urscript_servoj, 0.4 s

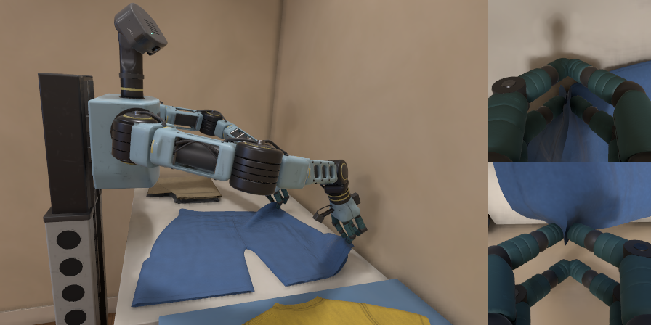R joints 85 41 -97 73 -107 57 129, 665 -262 85, 45 0 -89, 1 100 0, 0, tips 18 -11 128, 19 5 127, -19 5 126, -19 -5 126. L joints 85 20 -103 84 -122 71 -3, 585 69 51, 44 10 -89, 23 -97 0, 0, tips 19 3 130, 19 -5 132, -19 -10 129, -19 7 129. Torso joints 652. Base. Camera 107 -908 492, 30 92 -26, 95 -29 7
servoj([1.4897, 0.7207, -1.6898, 1.2769, -1.8749, 0.9975, 2.2532]) # right
rq_move(255) # right
set_thumb([0.018, -0.011, 0.128]) # right
set_index([0.019, 0.005, 0.127]) # right
set_middle([-0.019, 0.005, 0.126]) # right
set_ring([-0.019, -0.005, 0.126]) # right
servoj([1.4770, 0.3426, -1.7913, 1.4632, -2.1222, 1.2429, -0.0592]) # left
rq_move(255) # left
set_thumb([0.019, 0.003, 0.130]) # left
set_index([0.019, -0.005, 0.132]) # left
set_middle([-0.019, -0.010, 0.129]) # left
set_ring([-0.019, 0.007, 0.129]) # left
set_torso([0.652])
set_base([0.000, 0.000, 0.0000])

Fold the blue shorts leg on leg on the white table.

servoj([1.5749, 0.8656, -1.6645, 1.5343, -1.9111, 1.0964, 2.3490]) # right
set_thumb([0.019, 0.015, 0.113]) # right
set_index([0.019, -0.028, 0.100]) # right
set_middle([-0.019, -0.027, 0.101]) # right
set_ring([-0.019, 0.027, 0.101]) # right
servoj([1.5230, 0.3922, -1.7863, 1.5876, -2.1418, 1.2815, -0.0341]) # left
set_thumb([0.019, -0.027, 0.107]) # left
set_index([0.019, 0.039, 0.090]) # left
set_middle([-0.019, 0.029, 0.097]) # left
set_ring([-0.019, -0.031, 0.096]) # left
